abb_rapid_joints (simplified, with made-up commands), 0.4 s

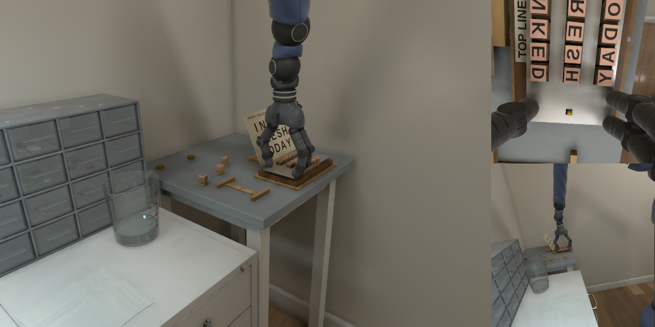R joints -13 125 -93 109 16 16 -28, 13 -904 50, -2 0 -100, -50 87 1, 71, tips 0 -49 176, 15 45 178, -15 45 178. Torso joints 677. Base. Camera 445 -89 409, -34 -87 -36, -93 37 -1
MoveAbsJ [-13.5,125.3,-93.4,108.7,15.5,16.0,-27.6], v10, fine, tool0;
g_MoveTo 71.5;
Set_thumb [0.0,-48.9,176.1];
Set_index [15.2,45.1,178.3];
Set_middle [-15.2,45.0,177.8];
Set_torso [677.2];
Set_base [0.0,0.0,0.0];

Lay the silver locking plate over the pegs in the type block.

MoveAbsJ [-13.5,124.8,-93.2,108.6,15.2,15.5,-27.7], v20, fine, tool0;
g_MoveTo 56.8;
Set_thumb [0.0,-24.1,171.4];
Set_index [15.2,25.3,174.7];
Set_middle [-15.2,25.2,174.5];
